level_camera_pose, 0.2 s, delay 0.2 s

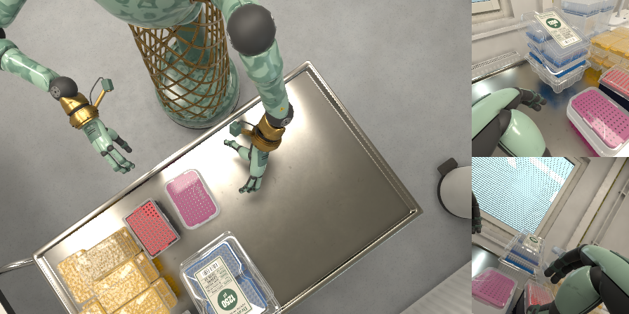R -255 886 83, 51 74 -43, 24 -60 -76, 41, tips 13 13 104, 18 67 105, 4 67 105. L -10 891 61, -64 77 -1, -33 -26 91, 81, tips 13 20 98, 18 -98 99, 3 -98 100. Camera 1887, -1 100 9, 100 1 0
R436722271551574457524440424041t500500500i500500500m500500500 L497723265436577499467474591081t500500500i500500500m500500500

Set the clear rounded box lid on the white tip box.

done
